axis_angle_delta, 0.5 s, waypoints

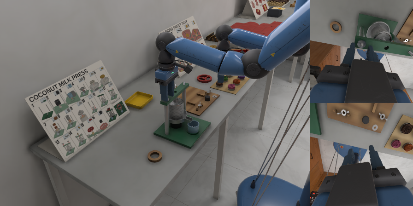R 386 -216 159, 0 0 -100, 1 -100 0, 42. L 601 77 219, 0 0 -100, -40 -92 0, 34. Base. Camera 436 1015 788, 19 -82 -54, -98 -19 -6

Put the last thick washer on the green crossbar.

right position: 2.1 -6.2 -10.6; rotation: -0.05 -0.07 1.00 3.3; gripper: 3.6
left position: -12.8 7.1 -1.3; rotation: 0.41 0.85 0.32 0.1
base: 0.0 0.0 0.0
